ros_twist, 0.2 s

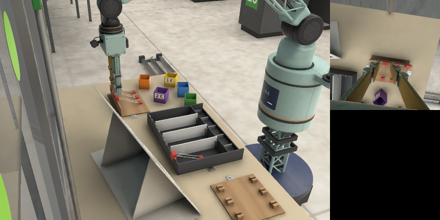R 920 -36 110, -1 2 -100, 1 -100 -2, 42. Camera 1158 1164 754, -30 -79 -53, -94 35 1

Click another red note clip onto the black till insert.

twist: {linear: {x: 0.000, y: -0.006, z: -0.003}, angular: {x: 0.00, y: 0.00, z: 0.00}}
gripper: {position: 0.042}
